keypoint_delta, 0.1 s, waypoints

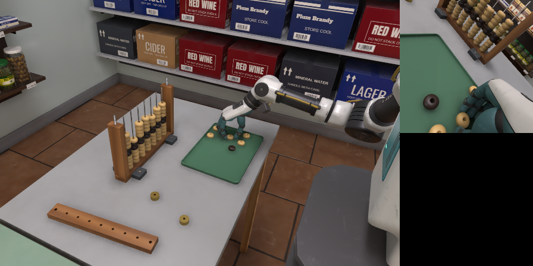R 139 631 911, -1 100 -1, -100 -1 4, 23, tips 15 28 124, 21 65 126, 4 66 125, -13 65 122, -27 68 109. Base. Camera 650, 3 57 82, 100 -4 0

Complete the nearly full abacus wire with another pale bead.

R498500499486499502522500501t500503500i500496500m500495500r500495500l500495500 B500500500
